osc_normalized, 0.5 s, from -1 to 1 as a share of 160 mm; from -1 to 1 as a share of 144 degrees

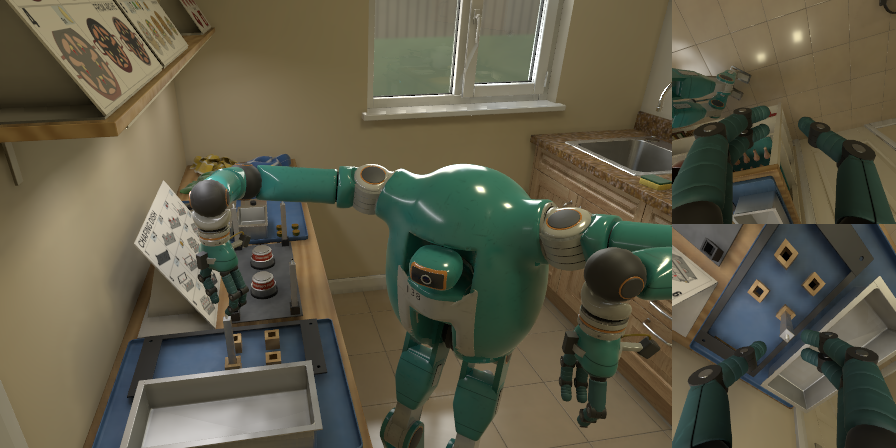R 483 -317 194, 0 0 -100, 0 100 0, 38, tips 0 -28 145, 12 26 146, -12 27 146. L 357 347 199, 0 1 -100, 89 47 0, 31, tips 0 25 145, 12 -24 147, -12 -24 147. Base. Camera 1014 376 775, -72 -54 -43, -59 80 -1

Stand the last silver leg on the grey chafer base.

[0.003, 0.008, -0.087, 0.000, 0.000, 0.002, 0.40, 0.000, 0.000, 0.000, 0.000, 0.000, 0.000, 0.000, 0.000, 0.000, 0.000, 0.000, 0.000, 0.000, 0.000, 0.000, 0.50, 0.000, 0.000, 0.000, 0.000, 0.000, 0.000, 0.000, 0.000, 0.000, 0.000, 0.000, 0.000]
